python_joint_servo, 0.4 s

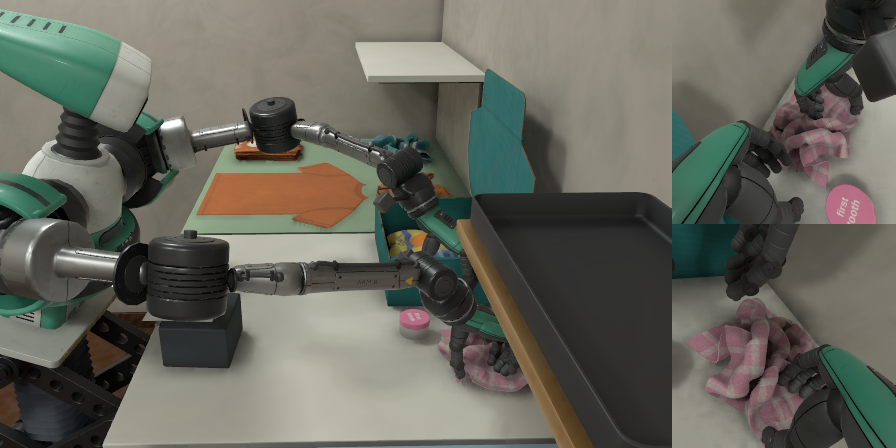R joints 110 20 -110 52 104 -40 3, 751 -91 816, 2 2 -100, 88 47 3, 48, tips 15 15 124, 21 78 126, 4 78 126, -13 78 122, -27 80 109. L joints 116 21 -102 67 87 -53 26, 705 36 888, 0 0 -100, -91 40 0, 36, tips 14 -21 124, 21 -72 125, 4 -72 125, -12 -73 121, -28 -74 109. Torso joints 145. Base. Camera 609 -935 1418, -9 91 -40, 100 10 0
right.servo_j([1.917, 0.343, -1.915, 0.905, 1.808, -0.705, 0.047])
right.gripper.move(0.048)
right.move_thumb(0.015, 0.015, 0.124)
right.move_index(0.021, 0.078, 0.126)
right.move_middle(0.004, 0.078, 0.126)
right.move_ring(-0.013, 0.078, 0.122)
right.move_little(-0.027, 0.080, 0.109)
left.servo_j([2.021, 0.374, -1.783, 1.175, 1.519, -0.917, 0.458])
left.gripper.move(0.036)
left.move_thumb(0.014, -0.021, 0.124)
left.move_index(0.021, -0.072, 0.125)
left.move_middle(0.004, -0.072, 0.125)
left.move_ring(-0.012, -0.073, 0.121)
left.move_little(-0.028, -0.074, 0.109)
torso.move(0.145)
base.move(0.000, 0.000, 0.000)

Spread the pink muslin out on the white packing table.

right.servo_j([1.911, 0.342, -1.915, 0.904, 1.806, -0.701, 0.046])
right.gripper.move(0.039)
right.move_thumb(0.015, 0.020, 0.124)
right.move_index(0.021, 0.072, 0.126)
right.move_middle(0.004, 0.073, 0.126)
right.move_ring(-0.013, 0.073, 0.122)
right.move_little(-0.027, 0.076, 0.109)
left.servo_j([2.020, 0.372, -1.783, 1.171, 1.520, -0.917, 0.456])
left.move_thumb(0.015, -0.021, 0.124)
left.move_little(-0.028, -0.075, 0.109)
